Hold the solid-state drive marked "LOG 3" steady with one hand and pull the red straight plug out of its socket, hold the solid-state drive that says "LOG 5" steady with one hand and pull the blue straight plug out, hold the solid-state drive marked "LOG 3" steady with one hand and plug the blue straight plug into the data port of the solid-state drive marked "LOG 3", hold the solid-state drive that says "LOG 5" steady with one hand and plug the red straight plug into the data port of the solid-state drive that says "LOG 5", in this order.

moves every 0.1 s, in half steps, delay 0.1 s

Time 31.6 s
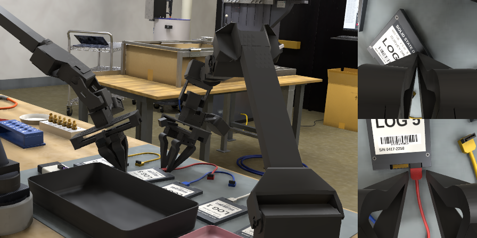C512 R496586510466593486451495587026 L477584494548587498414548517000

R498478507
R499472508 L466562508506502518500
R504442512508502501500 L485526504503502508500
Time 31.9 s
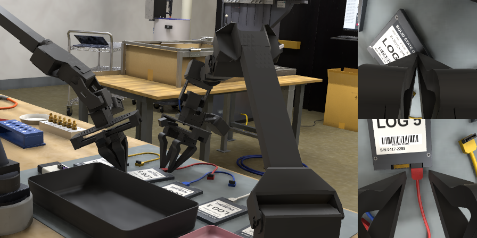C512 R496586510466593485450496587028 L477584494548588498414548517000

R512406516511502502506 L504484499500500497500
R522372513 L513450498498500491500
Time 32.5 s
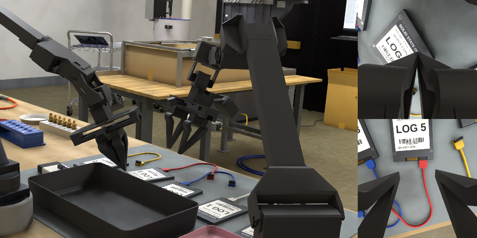C512 R501572509466593485451496587049 L477581494548588498414548517000

R561382455510500500512 L451378511497500490518
R548404464 L423384520
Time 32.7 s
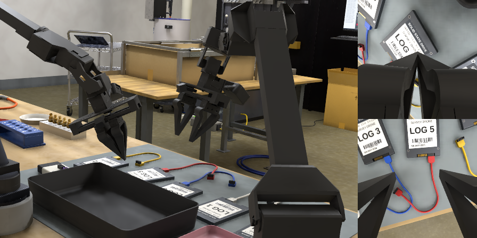C512 R506565506466593485451496587059 L476574494549587498414549517000

R535420474 L407396526498500494539
R520434483 L409408528
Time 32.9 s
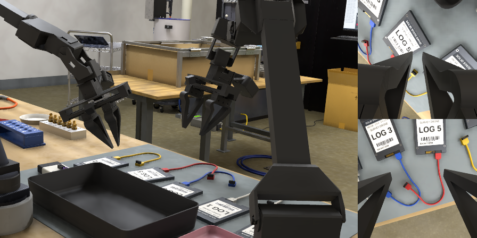C512 R510561503466593485451496587065 L470568496549587498414549517017

L416420525498500494540
L434434519498500491536
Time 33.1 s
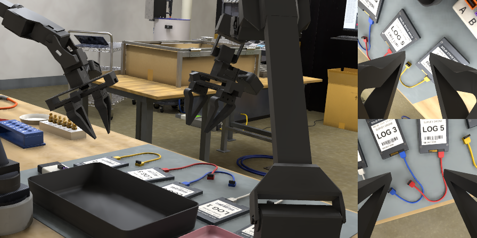C512 R511560502466593485451496587065 L463564497549587498414549517035

L454448515
R503454498 L473458507
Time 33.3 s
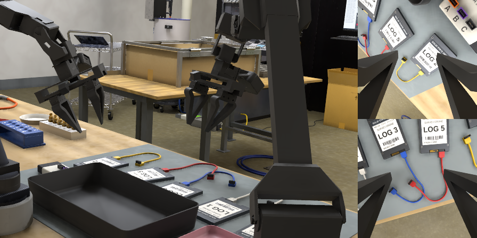C512 R511559502466593485451496587065 L458561499549587498414549517053

L486466505
hold
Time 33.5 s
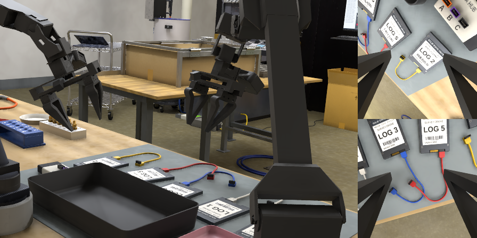C512 R511560502466593485451496587065 L456560499550587498415549517066

hold
hold
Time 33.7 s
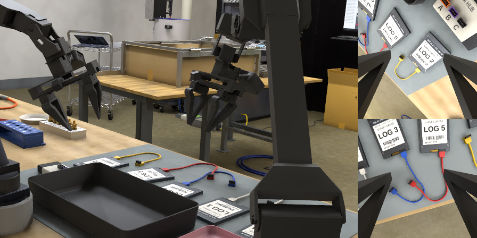C512 R512560502466593485451496587065 L455560499549587498414549517066

hold
hold
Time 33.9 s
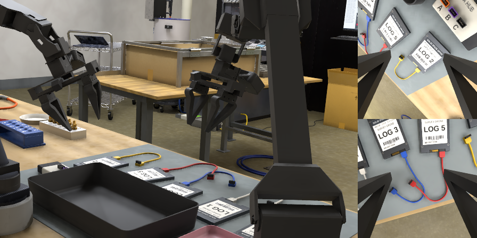C512 R512560502466593485451496587065 L455560499549587498414549517066

hold
hold
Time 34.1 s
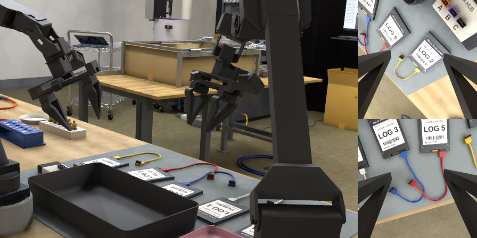C512 R512560502466593485451496587065 L455560499549587498414549517066

hold
hold
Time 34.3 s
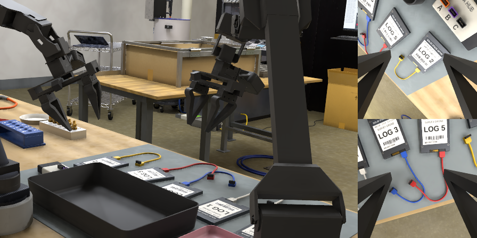C512 R512560502466593485451496587065 L455560499549587498414549517066

done
